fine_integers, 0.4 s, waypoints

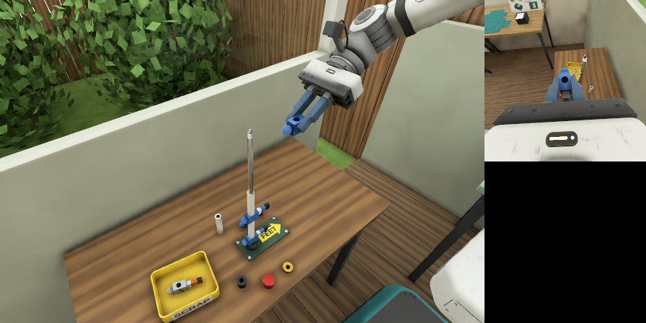R 480 338 465, -7 81 -58, 100 8 0, 20. Camera 174 643 751, 64 -37 -68, -52 -85 -3
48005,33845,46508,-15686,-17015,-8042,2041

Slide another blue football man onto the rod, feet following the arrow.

51894,40242,49883,-15660,-16971,-8069,0
